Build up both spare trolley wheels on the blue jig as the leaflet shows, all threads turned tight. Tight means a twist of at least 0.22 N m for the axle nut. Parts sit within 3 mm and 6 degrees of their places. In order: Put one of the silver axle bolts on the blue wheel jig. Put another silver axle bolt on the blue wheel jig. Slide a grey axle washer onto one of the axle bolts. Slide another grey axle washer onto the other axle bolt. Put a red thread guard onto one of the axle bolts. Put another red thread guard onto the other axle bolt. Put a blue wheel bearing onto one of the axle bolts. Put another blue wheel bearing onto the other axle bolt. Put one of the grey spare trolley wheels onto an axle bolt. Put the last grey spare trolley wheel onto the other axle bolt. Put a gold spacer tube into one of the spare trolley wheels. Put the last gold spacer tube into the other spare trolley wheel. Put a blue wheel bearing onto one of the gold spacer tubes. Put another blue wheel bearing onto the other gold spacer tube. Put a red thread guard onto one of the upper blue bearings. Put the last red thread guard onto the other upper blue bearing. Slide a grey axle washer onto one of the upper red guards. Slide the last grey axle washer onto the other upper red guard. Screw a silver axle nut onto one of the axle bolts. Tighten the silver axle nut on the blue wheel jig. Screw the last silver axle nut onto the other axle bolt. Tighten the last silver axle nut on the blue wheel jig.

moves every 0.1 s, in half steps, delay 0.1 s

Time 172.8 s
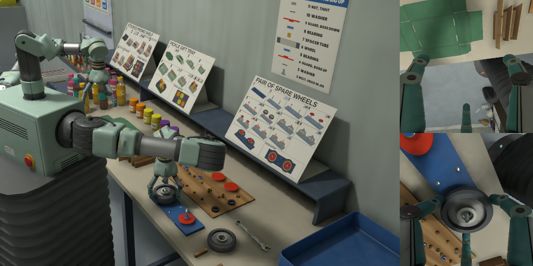C527 R472720550500600500411500545093t500446647i548527647m453527647e508643493 L391668650500600500584500446142t500582647i571459647m429459647e321614650

hold
R498496500
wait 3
R498498498t500514499i480490498m519490498
Rt500506500i491496500m508496500
Rt500499500i501500500m499500500
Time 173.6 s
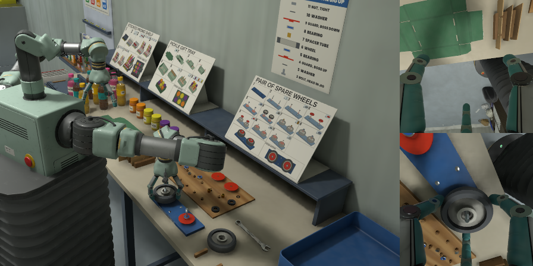C527 R472720551500600500411500545093t500446647i548527647m453527647e508643493 L391668650500600500584500446142t500582647i571459647m429459647e321614650

Rt500498500i502501500m499501500
Rt500497500i503501500m498501500
Rt500496500i503502500m497502500
Rt500491500i507504500m492505500
Rt500493500i505503500m494504500
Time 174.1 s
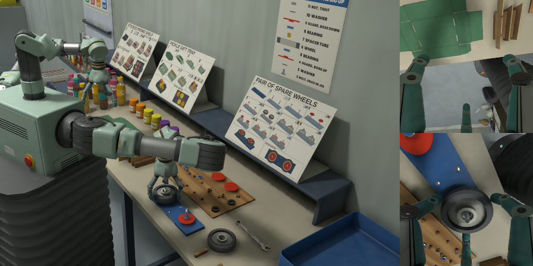C527 R472720551500600500411500545105t500439647i553530647m448530647e508643493 L391668650500600500584500446142t500582647i571459647m429459647e321614650

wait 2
Ri500501500
hold
R498496500
R496486499
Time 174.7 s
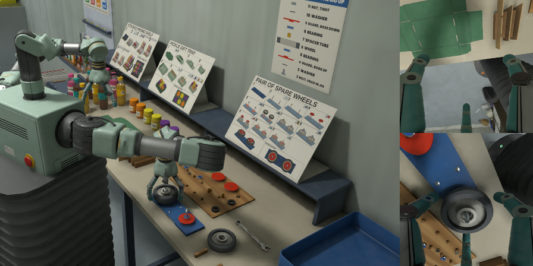C527 R472720551500600500411500545113t500435647i556532647m444532647e508643493 L391668650500600500584500446142t500582647i571459647m429459647e321614650

R496474499
R496456499
R498442498
R512442485500504500500
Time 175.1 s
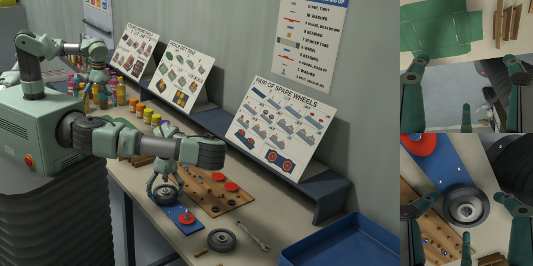C527 R472715551500600500411500545113t500435647i556532647m444532647e508642493 L391668650500600500584500446142t500582647i571459647m429459647e321614650

R527456467500508500500
R550474444500510500500
R566488426500510500500
R578496413500512500500
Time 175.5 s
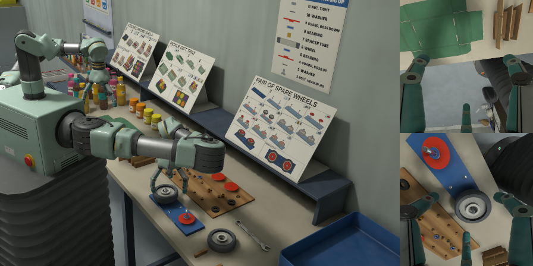C527 R478708544500600500413500549113t500435647i556532647m444532647e507638483 L391668650500600500584500446142t500582647i571459647m429459647e321614650

R578498411500512500500
R580498412500512500500
R580498414500512500500
R580498412498512500500
